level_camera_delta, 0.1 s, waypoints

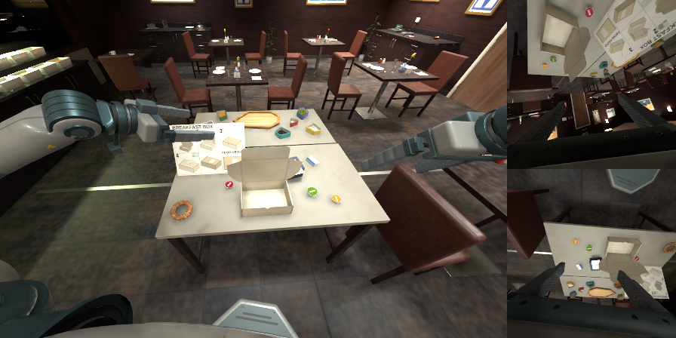R 338 288 286, -7 87 49, -100 -6 -2, 128. L -172 274 454, 62 45 64, -68 -10 73, 128. Base. Camera 1578, 0 72 69, 100 0 0

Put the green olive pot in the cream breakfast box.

R499499499500500500500 L499500499500500500500 B506476513
